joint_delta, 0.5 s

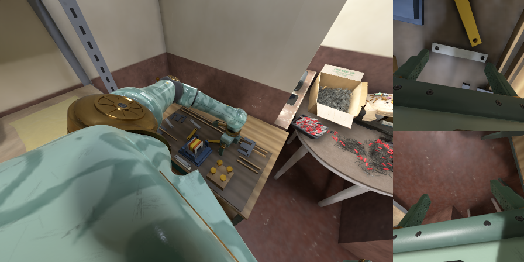R joints 66 47 -77 122 107 -114 110, 371 -187 976, 0 -1 -100, 0 100 -1, 110. L joints 64 56 -89 90 93 -80 -10, 438 351 847, -1 4 -100, 95 31 0, 102. Torso joints 402. Base. Head 60 48. Camera 85 68 1438, 34 58 -74, 86 -51 0

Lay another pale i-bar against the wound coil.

L495496500493496506497460 B500500500 E499500
